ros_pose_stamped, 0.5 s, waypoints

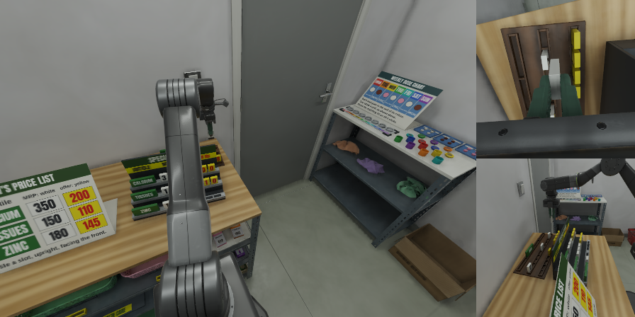R 718 -240 195, 0 0 -100, -99 12 0, 11. Base. Camera -90 -36 733, 68 -30 -66, -41 -91 0
pose: {position: {x: 0.7181, y: -0.2400, z: 0.1945}, orientation: {x: -0.663, y: 0.749, z: 0.000, w: 0.003}}
gripper: {position: 0.0107}
base: {forward: 0.0000, left: 0.0000, turn_left: 0.000}

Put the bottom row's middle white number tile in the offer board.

pose: {position: {x: 0.6262, y: -0.1493, z: 0.2628}, orientation: {x: -0.663, y: 0.749, z: 0.003, w: 0.001}}
gripper: {position: 0.0000}
